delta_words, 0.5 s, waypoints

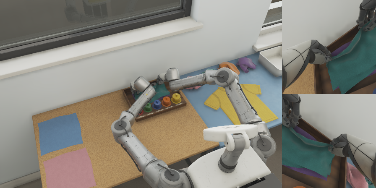R 126 1293 1273, 0 100 0, -38 0 93, 0, tips 25 82 120, 24 94 135, 6 93 136, -11 94 131. L -41 1292 1210, 0 100 0, 38 0 -93, 0, tips 21 -63 130, 26 -75 136, 6 -81 134, -11 -75 131. Base. Camera 1338, -1 73 68, 100 2 0

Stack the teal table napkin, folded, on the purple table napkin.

R left 2 away 5 tipaway 0t497501499i500499500m500500500r500500500 L right 0 tipaway 0t502478488i497525492m500500500r500499500 B500500500
